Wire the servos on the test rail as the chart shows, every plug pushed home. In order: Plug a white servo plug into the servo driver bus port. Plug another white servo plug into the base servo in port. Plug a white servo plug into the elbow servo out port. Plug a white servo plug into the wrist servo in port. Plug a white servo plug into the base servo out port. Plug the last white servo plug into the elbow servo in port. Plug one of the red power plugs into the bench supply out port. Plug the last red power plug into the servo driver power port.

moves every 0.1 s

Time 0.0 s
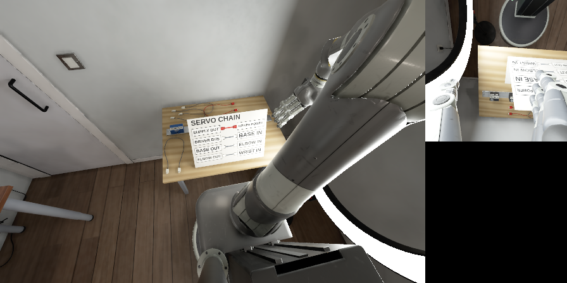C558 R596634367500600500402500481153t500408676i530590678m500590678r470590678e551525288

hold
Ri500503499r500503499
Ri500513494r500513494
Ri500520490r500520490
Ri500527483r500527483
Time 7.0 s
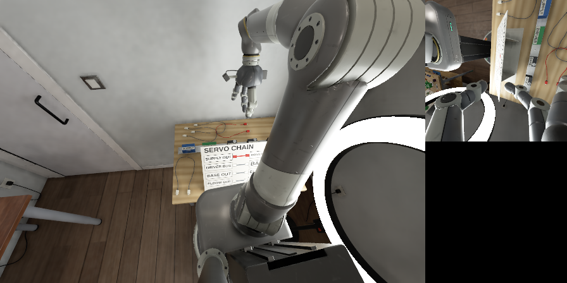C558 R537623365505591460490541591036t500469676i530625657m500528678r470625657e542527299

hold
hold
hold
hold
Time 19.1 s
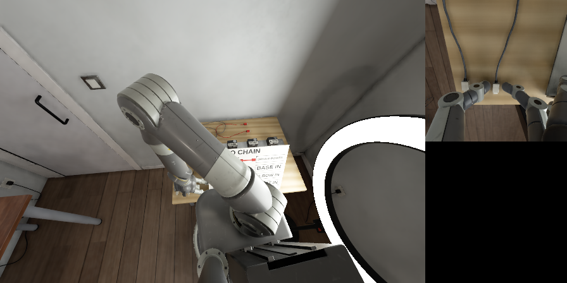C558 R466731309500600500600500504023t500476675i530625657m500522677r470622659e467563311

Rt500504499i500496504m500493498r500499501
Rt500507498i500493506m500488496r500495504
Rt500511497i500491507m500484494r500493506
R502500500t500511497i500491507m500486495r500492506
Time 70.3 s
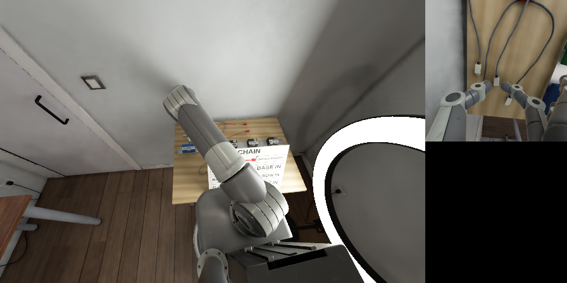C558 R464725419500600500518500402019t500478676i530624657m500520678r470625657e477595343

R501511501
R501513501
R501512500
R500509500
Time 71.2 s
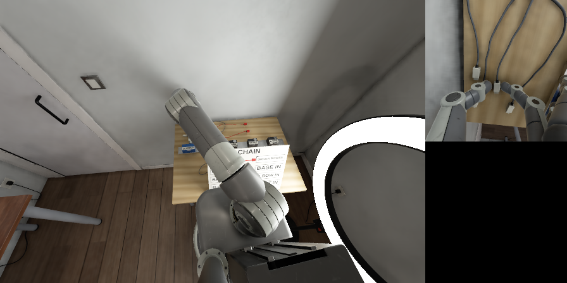C558 R465731420500600500519500402018t500479676i530624657m500519678r470625657e477599344

hold
Rt500504500m500495500
Rt500499500m500499500
Rt500504498i500498502m500492496r500498502
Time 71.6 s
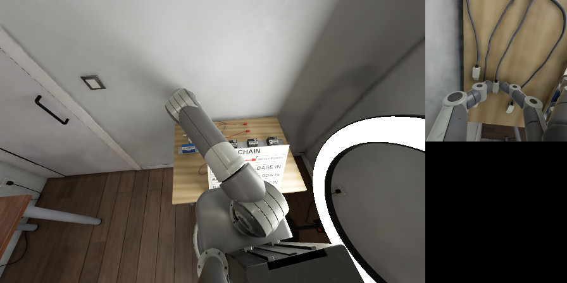C558 R465731420500600500519500402012t500481676i530624657m500516678r470625657e477599344

Rt500509496i500495504m500485493r500494505
Rt500513495i500493506m500481491r500493506
Ri500492506m500483493r500493506
Ri500492506r500492506
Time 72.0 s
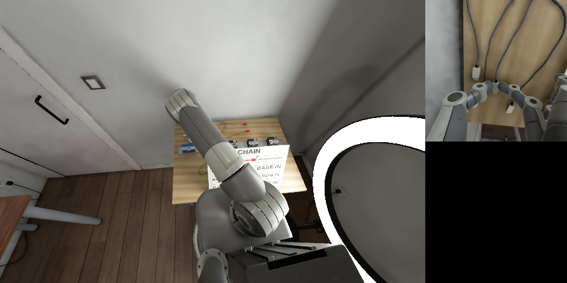C558 R465731420500600500519500402008t500482675i530616663m500513677r470618663e477599344

Ri500492506r500492506
Ri500492505r500492506
Ri500492505r500492505
Rt500514494i500492505m500480491r500495503
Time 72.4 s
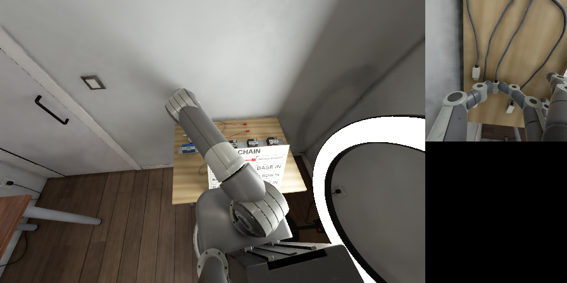C558 R465731420500600500519500402008t500482675i530607670m500513677r470607671e477599344

R500499499t500518492i500492504m500475488
R500497499i500492504m500474487r500496502
R500492500t500518492i500493504r500495503
R501489501i500495503r500495503
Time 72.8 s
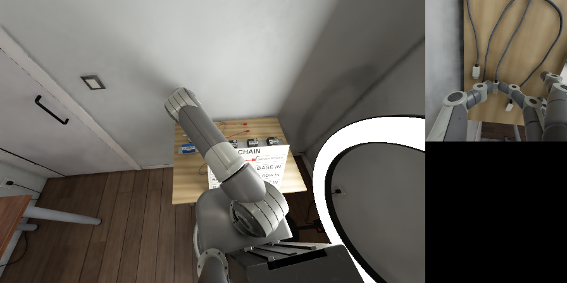C558 R465729419500600500519500402008t500483675i530598675m500513677r470602673e477598344

R501492501
hold
R500500500
hold
hold
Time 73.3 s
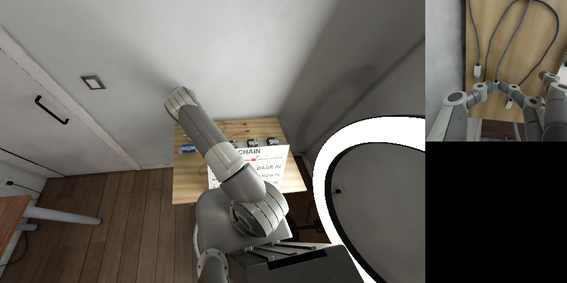C558 R465727420500600500519500402008t500483675i530596676m500513677r470600674e477596343

R501496499
R502491499500499500500
R505483497500495500500
R509477495500492500500
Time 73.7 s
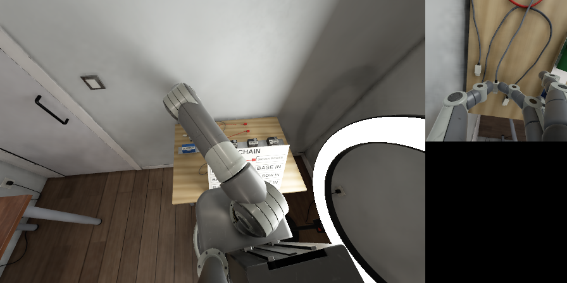C558 R466722419500600500524500403008t500483675i530596676m500513677r470600674e477592342

R516475492500486500500
R522477490500480500500
R528480490500475500500
R532484490500471500500
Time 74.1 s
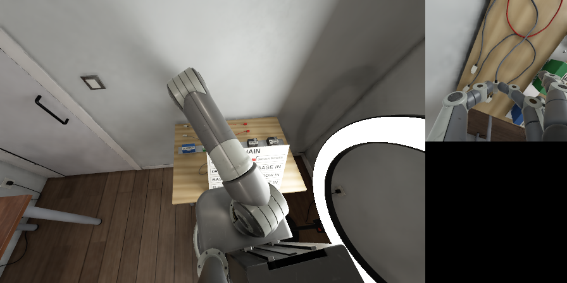C558 R477712414499600501555501416007t500483675i530596676m500513677r470600674e484578341

R535487490500469501500
R536490491500468501500
R536493493500468500500e536481507
R536495494499468500500
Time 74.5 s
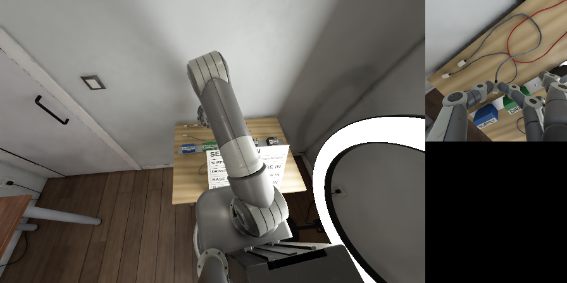C558 R493709411498600501588502453007t500483675i530596676m500513677r470600674e498568343

R537496495499468501500
R537497495500468501500
R537498495500469501500
R536498496499469501500
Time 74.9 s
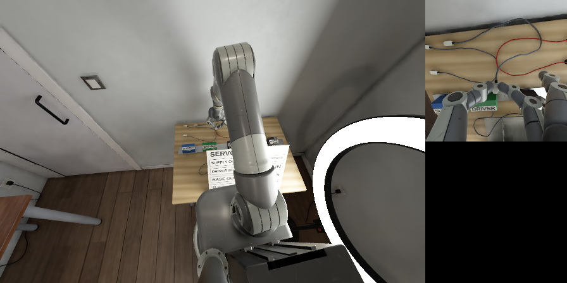C558 R510707409497600500600503501007t500483675i530596676m500513677r470600674e515563346

R536498497499468500500
R537499496499468500500
R537499496499468501500
R537499496499468501500
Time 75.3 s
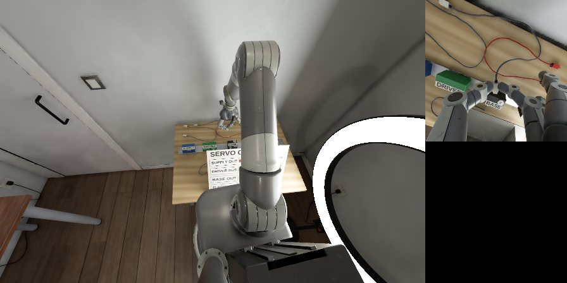C558 R526707407497600497587504550007t500483675i530596676m500513677r470600674e530561347

R536499496499469501500
R535499496499469501500
R536499495499468500500
R536499495499468500500
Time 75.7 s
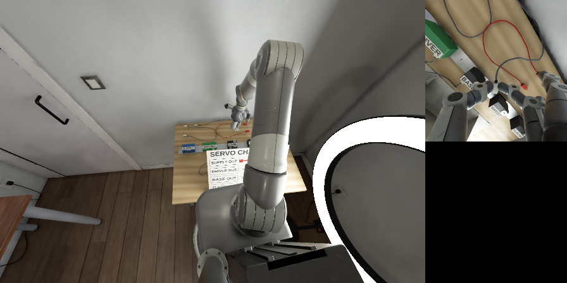C558 R542707405498600495552506585007t500483675i530596676m500513677r470600674e543561346

R535499494499468500500
R535499493499468500500e530501494
R535499492499468500500e530501493
R535500491499468500500e525500492
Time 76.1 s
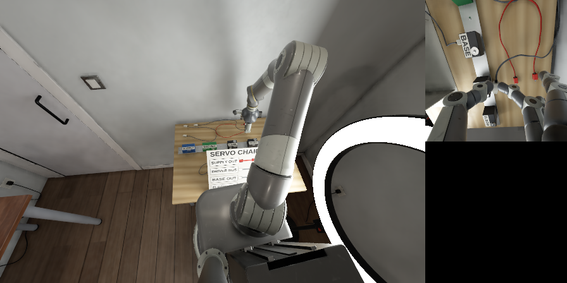C558 R556706403501600493511507599007t500483675i530596676m500513677r470600674e556561344

R533500490499468500500
R533500490499468500500t500519491i500499501m500475488
R534500489499468499500
R535501487499469499500
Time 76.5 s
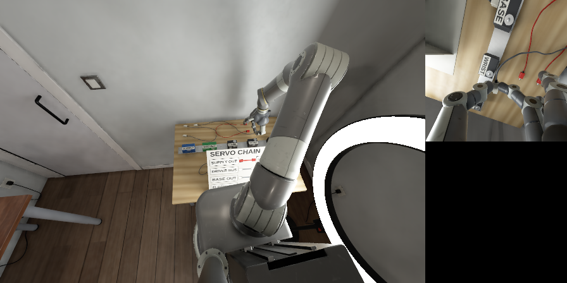C558 R573706397505600493456508589007t500483675i530595676m500513677r470600674e566561339

R535501485499469500500
R536501483500468500500
R538502483500468499500
R540504481500468499500
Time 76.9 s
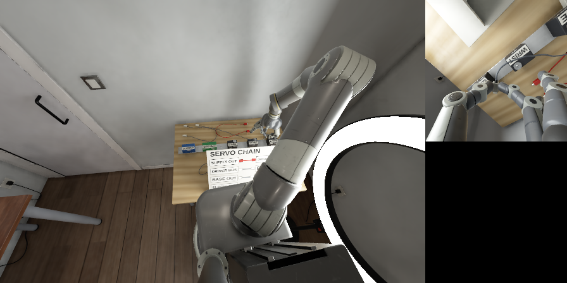C558 R590707390508600496418509557007t500483675i530595677m500513677r470600674e577560333

R540506480500470499500
R541507478500471499500
R540509478500473499500
R537511479500475499500
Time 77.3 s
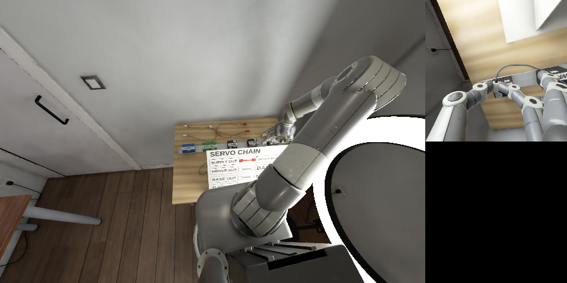C558 R608711381510600500402510516007t500483675i530595677m500513677r470600674e589561325

R531513481500479499500
R523514484500484499500
R512516489500488499500
R502518494500491499500
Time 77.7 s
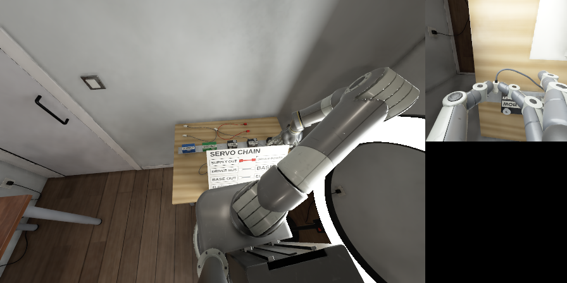C558 R616718375510599503401511493007t500483675i530595677m500513677r470600674e597565320

R493518500500495500500
R487517505500497500500
R486513507
R487509506
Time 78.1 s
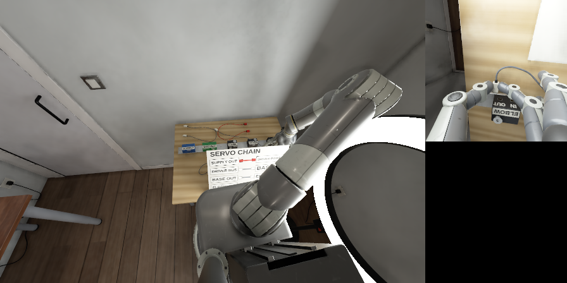C558 R611725376510599503401510488007t500483675i530595677m500513677r470600674e596570325

R490506506
R493504505t500518492m500473486e500504504
R496502502e502503500
Re501501500
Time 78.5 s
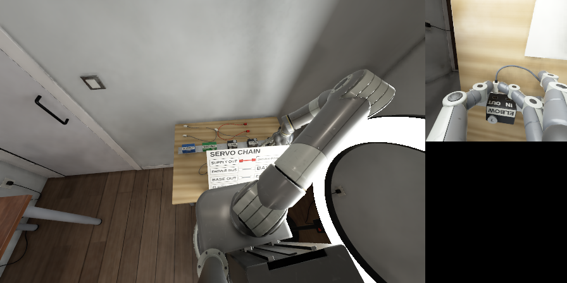C558 R609726378510599503401511488007t500483675i530595677m500513677r470600674e595571328

hold
R500500500
hold
hold
R500500502501499501500
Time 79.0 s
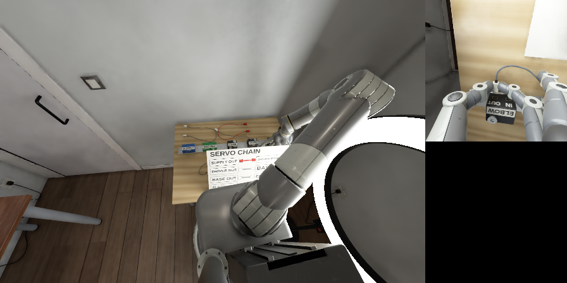C558 R609726378510599503401510488007t500483675i530595677m500513677r470600674e595572328

R500500505
R500500506
R499500506500499500500
hold
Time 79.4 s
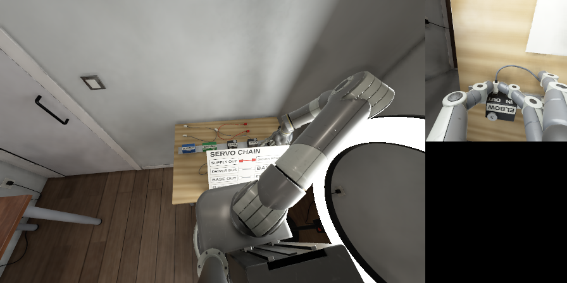C558 R609726380509599504401510487007t500483675i530595677m500513677r470600674e596573327

hold
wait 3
R500500500
R499500501
R499501503500500497500
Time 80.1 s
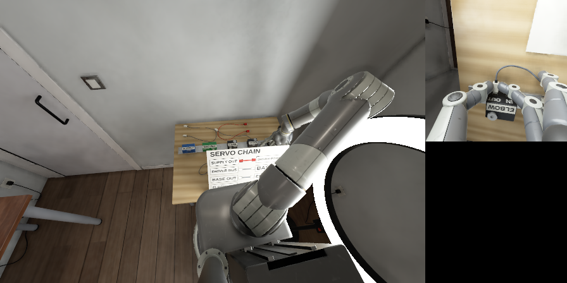C558 R609726381509599504401510487007t500483675i530595677m500513677r470600674e596573328

R498500504500500495500
R498499504
R500500504
R501501504500500505500
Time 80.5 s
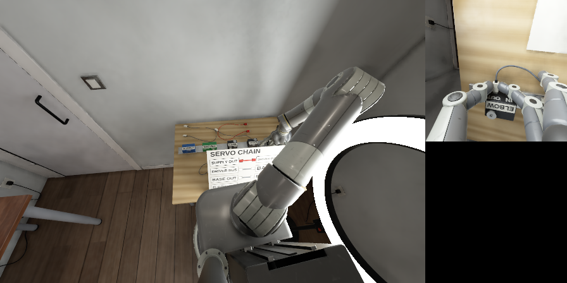C558 R608727382514599504402514487007t500483675i530595677m500513677r470600674e592572332

R502500505500500509500
R501499506
R499500507
R498500508501500498500
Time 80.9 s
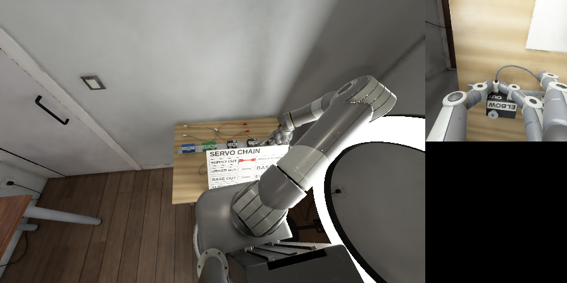C558 R608726383506600503401506487007t500483675i530595677m500513677r470600674e599575327

R498500508501500497500
R499500508501499498500
R499500505
hold
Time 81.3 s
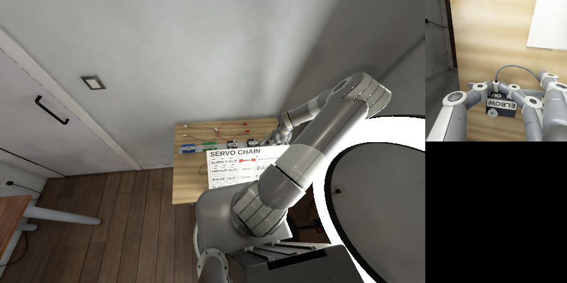C558 R608726384509600503401509487007t500483675i530595677m500513677r470600674e596574329

hold
R499500506
R499500507
hold
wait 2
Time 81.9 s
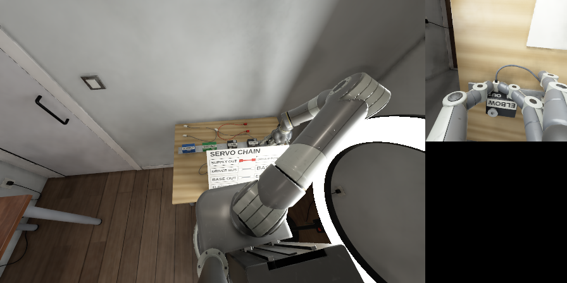C558 R608726384509600503401509487007t500483675i530595677m500513677r470600674e596574329

R499501504
R500500501
R500500499
R500501498
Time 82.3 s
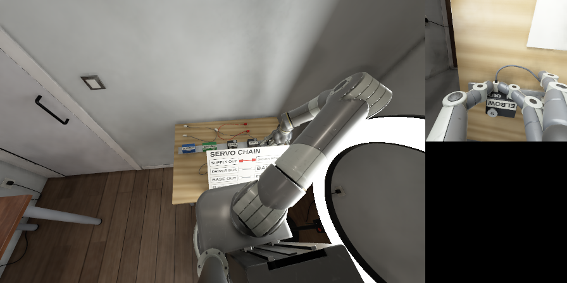C558 R608726383509600504401510487007t500483675i530595677m500513677r470600674e596574328

hold
hold
R499500500t500517493i500500499m500473487
R499500501t500512495i500508496m500481491r500506496
R500500501t500502499i500520488m500496498r500517489
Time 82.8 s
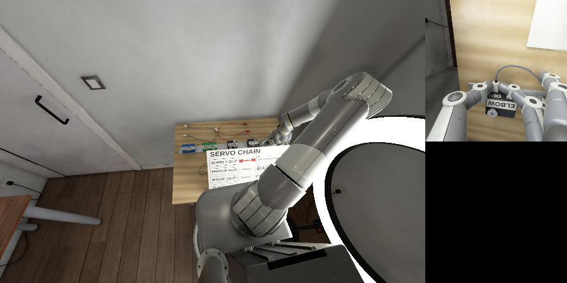C558 R608726383509600504401509487008t500482675i530599674m500513677r470603673e596574328

R501499501t500496501i500522486m500506501r500518488
R502495501t500495501i500519487m500508502r500514490
R502492500t500494501i500512491m500507501r500510492
R503489499t500497500i500508494r500510491
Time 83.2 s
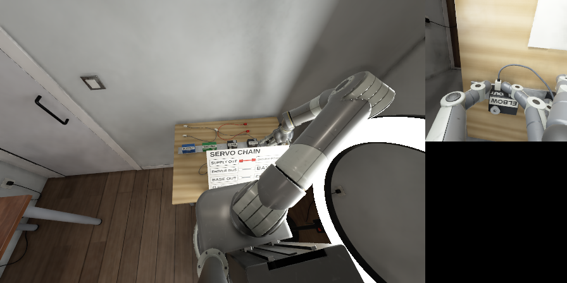C558 R609724383509599504401510487021t500478676i530622660m500521678r470615665e596573327

R506487499t500499500m500501500r500512490
R513485500m500499500r500512490
R520484501r500510491
R520479502r500504496
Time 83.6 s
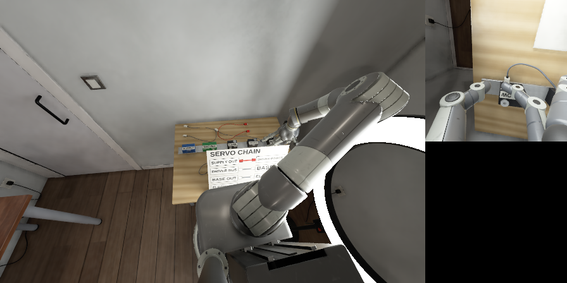C558 R616717383509600504401510487021t500477676i530625657m500521678r470626655e598570323

R516475502r500499500
R509480502
R500487501r500499501
R493488503499498500500
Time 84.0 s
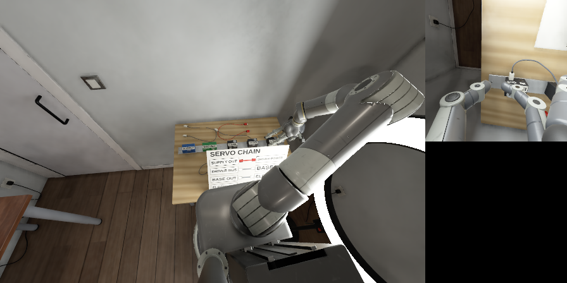C558 R619710384509600504401509487021t500477676i530625657m500521678r470625656e599566318

R486486505499497500500t500498500m500502500
R477489507500496501500
R470493510500495501500
R462499513499494501500
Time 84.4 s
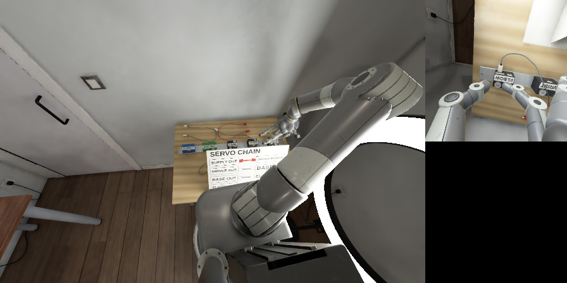C558 R607705388508600504402508479024t500475676i530625657m500523678r470625657e594562319

R455504516499493501500
R452507517499492501500
R451508517499492501500
R451508517500492501500
